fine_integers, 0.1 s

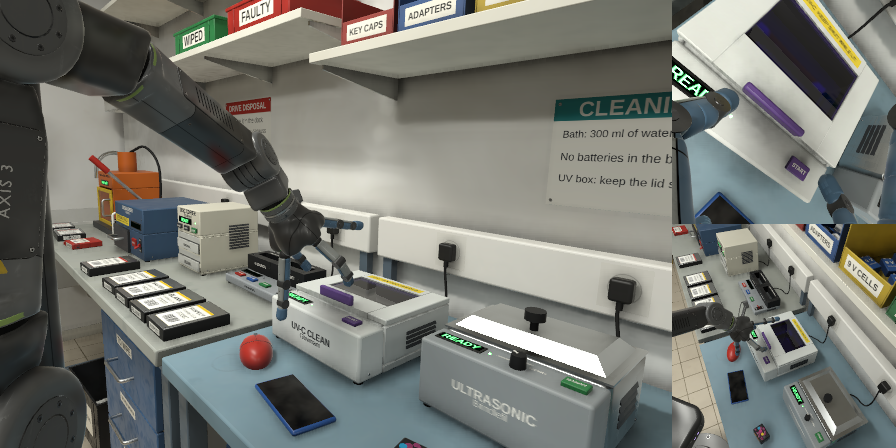R 252 475 168, 44 43 -79, 70 -71 0, 100, tips 0 -58 147, 112 0 132, 0 57 147, -112 0 132. Camera 317 -290 385, -6 98 -17, 100 7 2
25185,47509,16769,-25511,-10481,-8798,9990,0,-5845,14700,11178,-1,13178,3,5745,14709,-11184,0,13173

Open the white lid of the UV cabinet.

25770,48842,15631,-25789,-10719,-8157,8287,0,-4745,14600,11078,-1,13178,3,4245,14509,-11084,0,13173
